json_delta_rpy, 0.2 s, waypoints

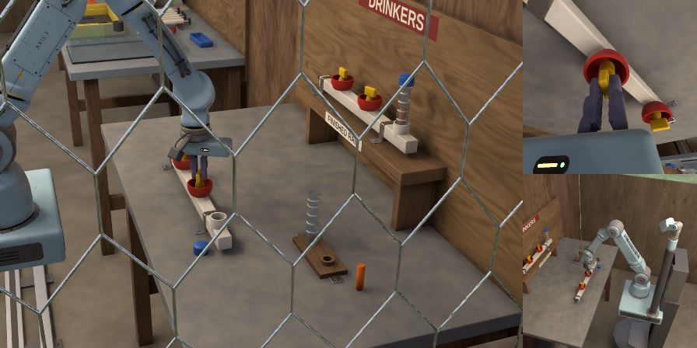R 490 -49 93, 1 -1 -100, -87 50 -1, 9. Base. Camera 151 -1421 787, 30 84 -44, 94 -33 1

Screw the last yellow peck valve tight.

{"arm": {"position": {"x": 1.2, "y": 1.5, "z": -1.0}, "rotation": {"roll": 0.5, "pitch": -0.2, "yaw": -25.9}, "grip": 0.07}, "base": {"forward": 0.0, "left": -0.1, "turn_left": 0.0}}
